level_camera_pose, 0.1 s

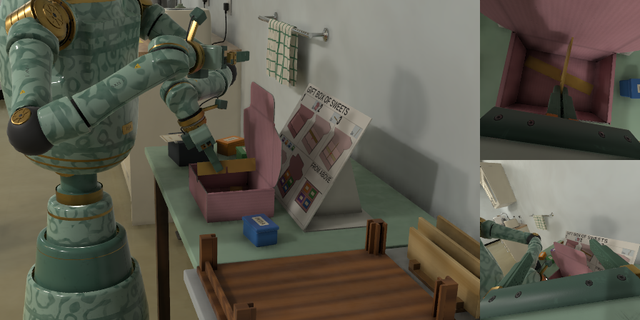R -40 227 1486, 45 9 89, 89 -2 -45, 110. L -50 531 1637, 45 89 8, 20 -1 -98, 2. Base. Camera 1412, 0 30 95, 100 -1 0
R490557622545509589589498455110 L488633659545589508520499402002 B500500500

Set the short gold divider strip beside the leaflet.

L483623662544589512525501403000
